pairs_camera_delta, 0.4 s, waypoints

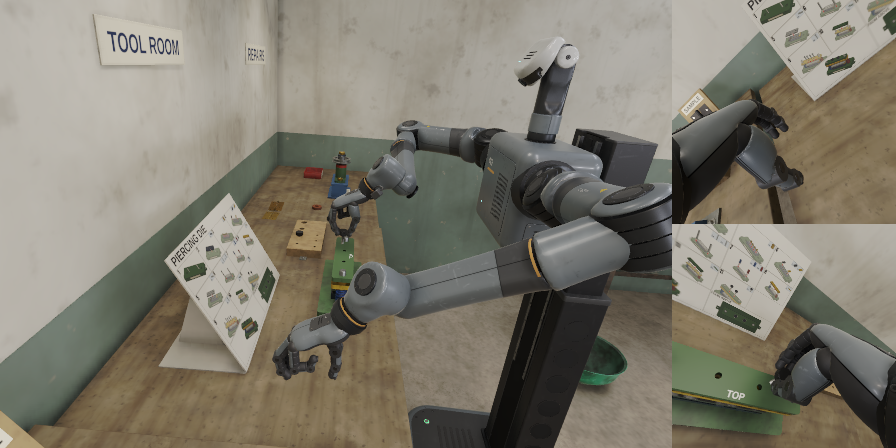R 19 20 1146, -8 92 39, -95 -19 25, 18, tips 17 27 123, 25 59 124, 6 63 125, -13 42 57. L -47 266 715, -6 92 38, 100 8 -3, 65, tips 17 -6 123, 27 -87 125, 6 -87 125, -13 -40 66. Base. Camera 633, 6 -92 -38

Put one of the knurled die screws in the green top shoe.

R: position x=+9 y=+12 z=-10 rotation rx=+0.1 ry=+0.1 rz=+0.0 grip=-14 thumb thumb_x=+1 thumb_y=+13 thumb_z=-3 index index_x=-1 index_y=-6 index_z=-2 middle middle_x=+0 middle_y=-8 middle_z=-3 ring ring_x=+0 ring_y=+0 ring_z=+0 | L: position x=+0 y=+0 z=+1 rotation rx=-0.3 ry=+0.1 rz=-0.3 thumb thumb_x=+0 thumb_y=+0 thumb_z=+0 index index_x=+0 index_y=+0 index_z=+0 middle middle_x=+0 middle_y=-1 middle_z=-1 ring ring_x=+0 ring_y=+0 ring_z=+0 | base forward=-1 left=+0 turn_left=+0.0
